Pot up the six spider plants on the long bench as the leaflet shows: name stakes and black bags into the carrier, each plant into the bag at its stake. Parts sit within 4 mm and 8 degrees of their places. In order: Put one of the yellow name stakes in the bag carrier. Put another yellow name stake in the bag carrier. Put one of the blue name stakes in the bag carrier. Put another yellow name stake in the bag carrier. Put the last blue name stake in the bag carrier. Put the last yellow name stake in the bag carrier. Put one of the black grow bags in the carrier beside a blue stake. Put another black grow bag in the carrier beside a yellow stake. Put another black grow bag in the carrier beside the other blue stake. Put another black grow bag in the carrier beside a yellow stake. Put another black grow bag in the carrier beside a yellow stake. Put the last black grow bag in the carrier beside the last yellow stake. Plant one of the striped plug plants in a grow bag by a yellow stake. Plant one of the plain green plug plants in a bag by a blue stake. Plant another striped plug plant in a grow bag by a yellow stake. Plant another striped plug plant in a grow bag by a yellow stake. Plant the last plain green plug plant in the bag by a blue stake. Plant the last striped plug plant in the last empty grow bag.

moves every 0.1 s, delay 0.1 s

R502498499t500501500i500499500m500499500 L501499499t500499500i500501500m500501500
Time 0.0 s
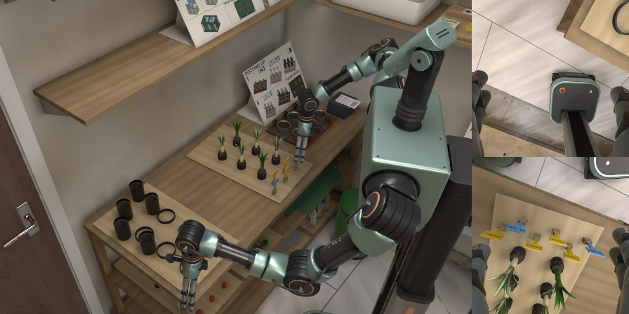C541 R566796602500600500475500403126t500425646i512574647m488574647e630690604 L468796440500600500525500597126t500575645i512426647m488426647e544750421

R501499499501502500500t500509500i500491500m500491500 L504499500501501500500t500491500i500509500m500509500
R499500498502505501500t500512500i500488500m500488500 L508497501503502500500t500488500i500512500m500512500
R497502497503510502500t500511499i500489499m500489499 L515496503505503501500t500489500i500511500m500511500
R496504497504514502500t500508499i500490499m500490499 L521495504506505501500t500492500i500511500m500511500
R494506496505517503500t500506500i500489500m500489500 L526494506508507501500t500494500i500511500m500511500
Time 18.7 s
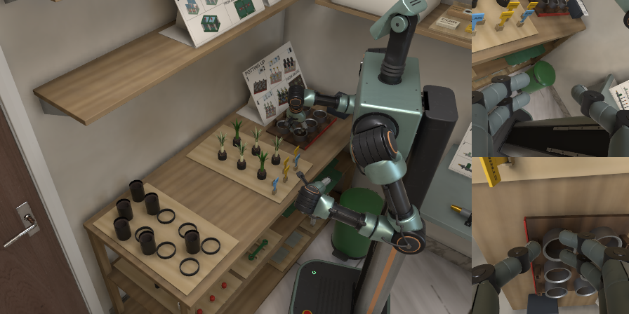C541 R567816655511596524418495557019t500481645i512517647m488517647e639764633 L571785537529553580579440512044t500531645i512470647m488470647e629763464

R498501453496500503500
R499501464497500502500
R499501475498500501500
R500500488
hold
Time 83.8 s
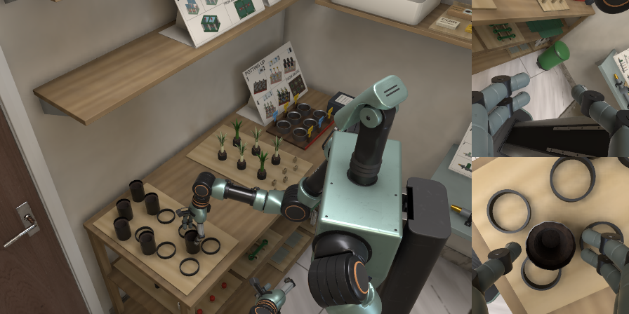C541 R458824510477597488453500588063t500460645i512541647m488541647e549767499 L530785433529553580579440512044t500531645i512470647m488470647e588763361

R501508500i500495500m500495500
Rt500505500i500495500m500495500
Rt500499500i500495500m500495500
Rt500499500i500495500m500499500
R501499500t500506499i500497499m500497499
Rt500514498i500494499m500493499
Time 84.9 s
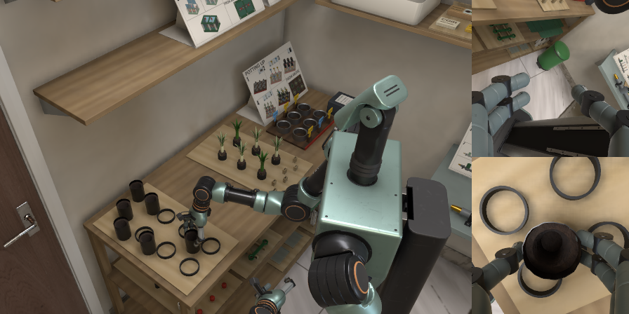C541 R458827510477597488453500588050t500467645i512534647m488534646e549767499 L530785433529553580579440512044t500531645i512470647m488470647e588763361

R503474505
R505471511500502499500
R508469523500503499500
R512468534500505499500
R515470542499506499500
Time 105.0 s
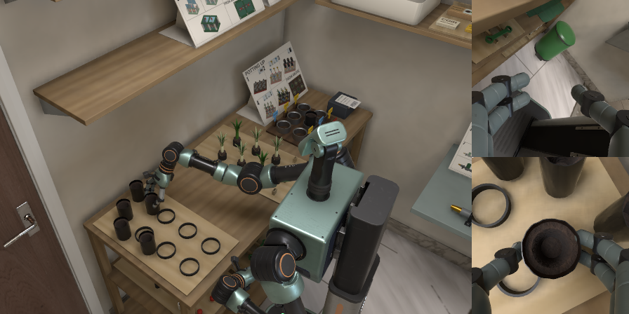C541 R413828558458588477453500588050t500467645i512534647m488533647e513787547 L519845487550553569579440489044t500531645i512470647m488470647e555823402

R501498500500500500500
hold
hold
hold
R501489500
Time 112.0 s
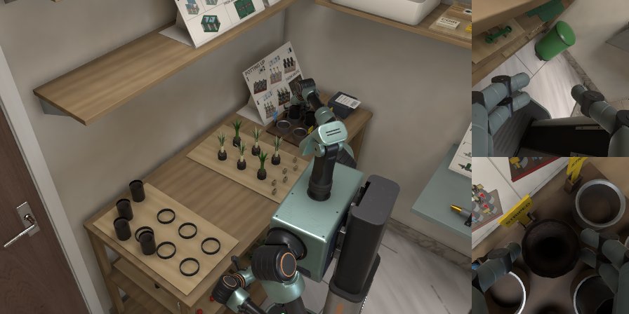C541 R571827712491588547598499521066t500458646i512541647m488541647e596779607 L519845487550553569579440490044t500531645i512470647m488470647e554823402

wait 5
R499498498
hold
hold
hold
R500488498
R500477498t500496500i500504500m500504500
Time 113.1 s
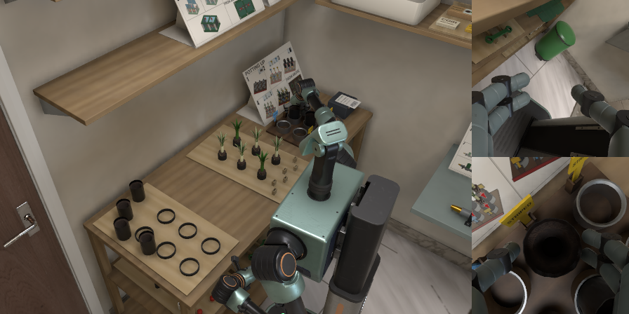C541 R571827712491588547598499521066t500458646i512541646m488541647e596780607 L519845487550553569579440490044t500531645i512470647m488470647e554823402

R500470498t500495500m500505500
R497469498
R489473496500499500500
R479479493500497500500
R466485489500496499500
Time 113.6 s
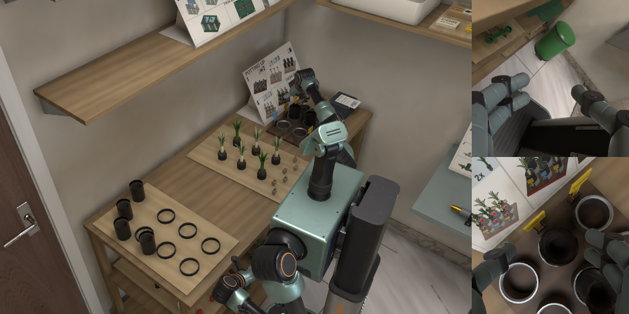C541 R567812711490588547598499522075t500454646i512545646m488545647e596776609 L519845487550553569579440490044t500531645i512470647m488470647e554823402

R456488486500495499500
R450492483500495499500
R448495482500495499500
R448496481499494499500
R448497480499493499500
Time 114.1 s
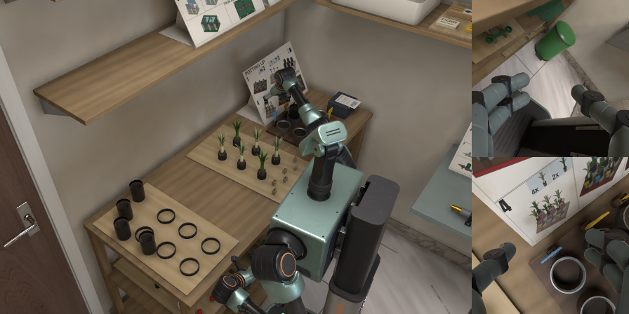C541 R542808703488588546595497531075t500453646i512545646m488545647e583779608 L519845487550553569579440490044t500531645i512470647m488470647e554823402

R450498480500493499500
R449498478500494500500
R451497477500494500500
R451497476500493500500
R451498474500493500500
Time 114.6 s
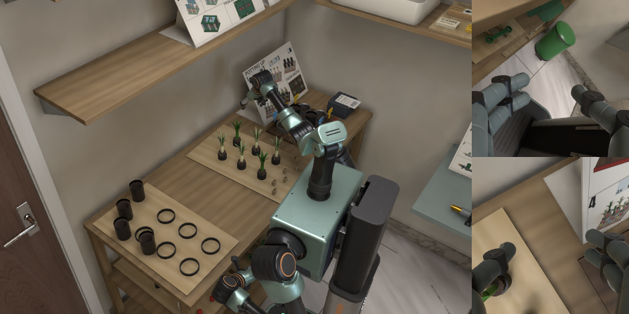C541 R513808692483589543590496543075t500453646i512545646m488545647e566782605 L519845487550553569579440490044t500531645i512470647m488470647e554823402

R453498473500494500500
R453498471500494501500
R454498470500494501500
R456498469500495501500
R457499467500495501500
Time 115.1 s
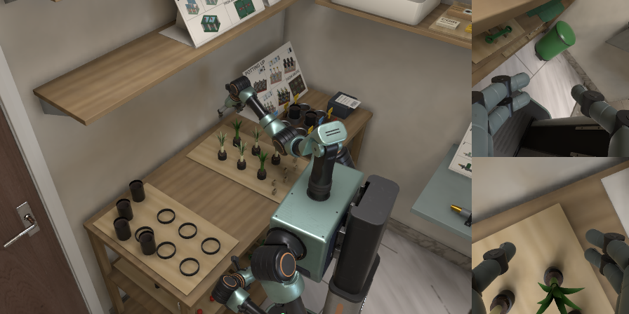C541 R487807677478589541585497553075t500453646i512545646m488545647e549784598 L519845487550553569579440490044t500531645i512470647m488470647e554823402

R457500465500495501500
R459500465500496501500
R460501463500496501500
R460501461500496501500
R462502461500496501500
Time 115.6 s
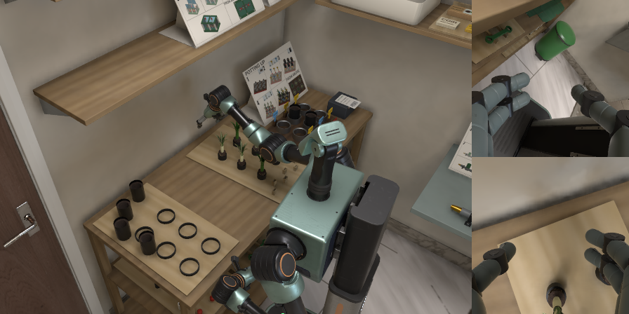C541 R463808658473588539580498560075t500453646i512545646m488545647e536785587 L519845487550553569579440490044t500531645i512470647m488470647e555823402

R464503461500496501500
R465505459500496501500
R465505457500496501500
R466507456500497501500
R468508457500497501500
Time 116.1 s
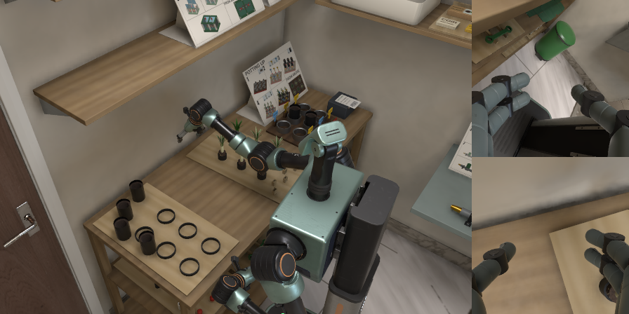C541 R442811636469588536575499566075t500453646i512545646m488545647e525785575 L519845487550553569579440490044t500531645i512470647m488470647e555823402

R471508458500497501500
R474508460500497501500
R481506469
R488505479500498500500
R495502490
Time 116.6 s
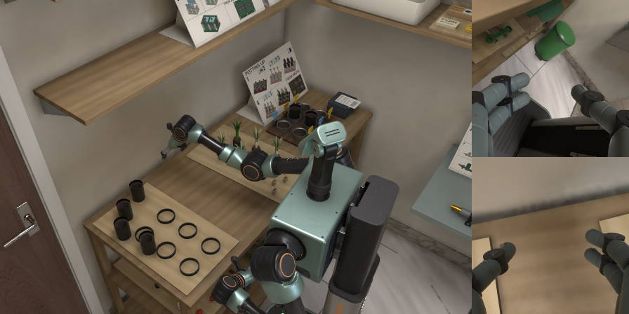C541 R428816615467588535572500569075t500453646i512545646m488545647e517785562 L519845487550553569579440489044t500531645i512470647m488470647e555823402

R499500497
hold
hold
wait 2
R502499500
R503499501
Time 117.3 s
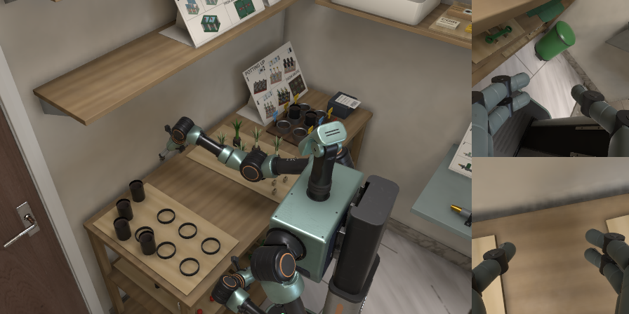C541 R427816614466588535572500570075t500453646i512545646m488545647e516784561 L519845487550553569579440489044t500531645i512470647m488470647e555823402

hold
hold
hold
B501504504
B503516514
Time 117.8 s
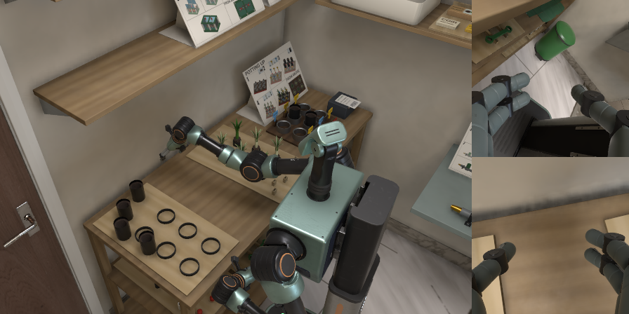C541 R427817614466588535572500570075t500453646i512545646m488545647e517785561 L519845487550553569579440490044t500531645i512470647m488470647e555823402

B504532527
B505543537
B506544538
B505537532
B503522519
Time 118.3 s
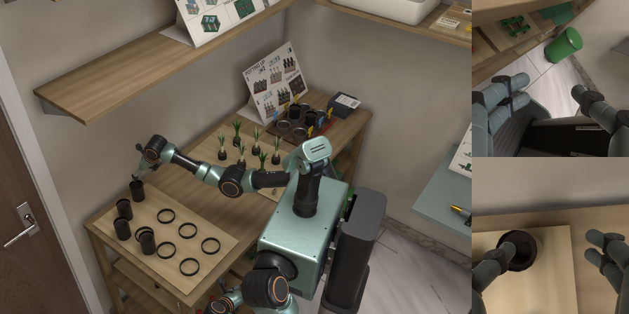C541 R399816580463588531563499578075t500453646i512545646m488546647e497784541 L505845465542553574580439498044t500531645i512470647m488470647e551823386

hold
hold
hold
hold
hold
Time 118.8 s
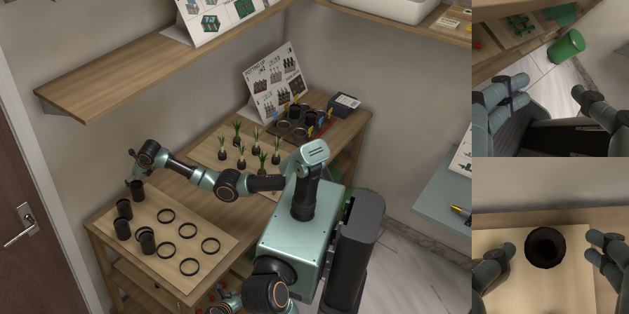C541 R396817576462588530562500579075t500453646i512545646m488546647e492785535 L504845462540553575580440501044t500531645i512470647m488470647e551823383

hold
hold
hold
hold
hold
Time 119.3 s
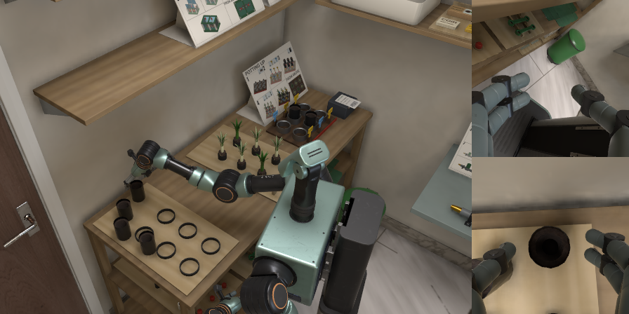C541 R396817575462588530561500579075t500453646i512545646m488546647e492785534 L504845462540553575580440500044t500531645i512470647m488470647e551823382

R500505499t500501500i500499500m500499500
R499513499t500506500i500495500m500496500
R499517499t500503500i500496500m500497500
R500518499t500504500i500497500m500497500
R501517499t500509499i500493500m500492499
